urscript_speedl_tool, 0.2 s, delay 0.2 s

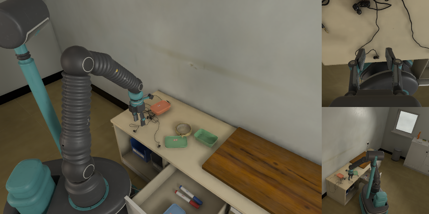R -154 829 955, 0 100 0, 70 0 -72, 47. Camera 1282, -3 61 79, 100 4 0

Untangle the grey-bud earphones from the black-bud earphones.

speedl(in_tool([0.226, -0.051, -0.038, 0.00, 0.02, 0.09]), a=5)
rq_move(3)
